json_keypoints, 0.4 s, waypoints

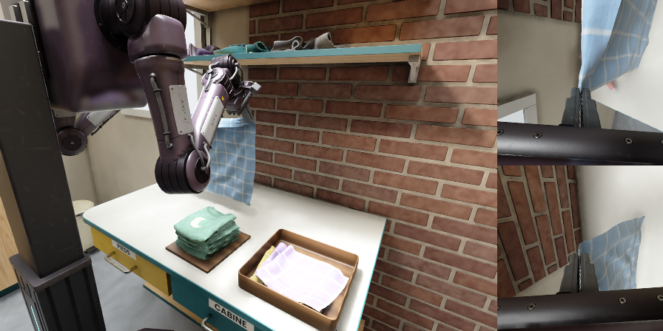R 474 -178 403, 64 0 -76, -76 0 -64, 2. L 474 176 404, 64 0 -76, -76 0 -64, 2. Base. Camera -265 -674 530, 79 53 -32, 56 -83 1
{"right": {"points": [397.2, -178.0, 495.3, 482.9, -177.6, 410.6, 466.1, -177.7, 396.4]}, "left": {"points": [396.4, 175.4, 495.3, 465.3, 175.7, 396.5, 482.2, 175.7, 410.7]}, "base": [0.0, 0.0, 0.000]}

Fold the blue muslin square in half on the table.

{"right": {"points": [396.4, -175.8, 495.2, 481.5, -175.5, 410.0, 466.2, -175.6, 397.0]}, "left": {"points": [396.0, 177.8, 495.2, 465.8, 178.0, 397.1, 481.1, 178.0, 410.0]}, "base": [-11.7, 99.2, 0.000]}
